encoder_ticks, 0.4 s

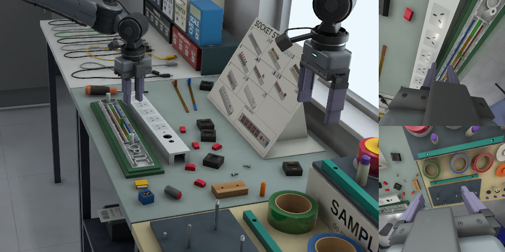R joints -36 122 5 125 -48 3 138, 345 -408 313, 0 0 -100, 0 -100 0, 94. L joints -46 18 -13 125 -13 -76 -41, 143 207 89, 0 0 -100, -97 -24 0, 28. Torso joints 637. Base. Camera -280 -1317 786, 33 83 -44, 94 -34 5
1643,3434,2106,3469,1504,2083,3616,94,1527,2257,1903,3472,1899,1182,1577,28,637,0,0,2048

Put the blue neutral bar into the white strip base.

1642,3434,2107,3469,1504,2083,3617,94,1598,2011,2122,3429,1930,1125,1627,28,637,0,0,2048
